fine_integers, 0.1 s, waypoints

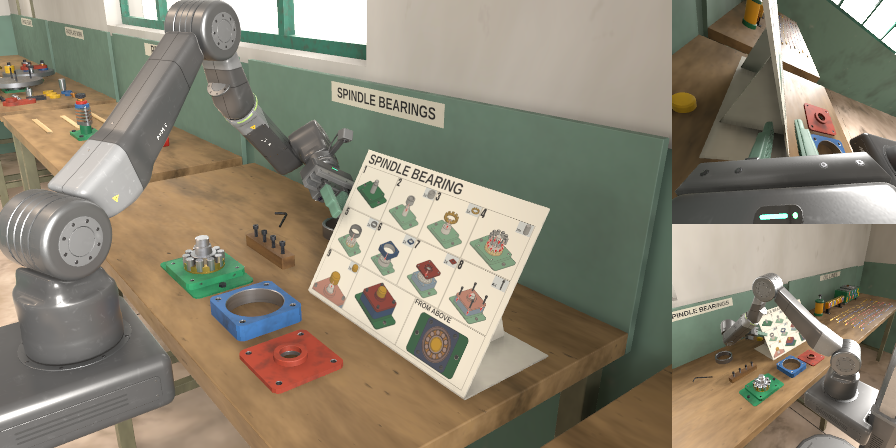R 580 12 148, -24 -87 -43, -87 -1 50, 30. Base. Camera -71 -929 576, 52 77 -37, 83 -56 -2
57966,1173,14801,16582,-12002,4497,2962,0,0,0

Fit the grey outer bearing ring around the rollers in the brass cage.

58995,4905,16684,16633,-11907,4567,2962,5,-13,0
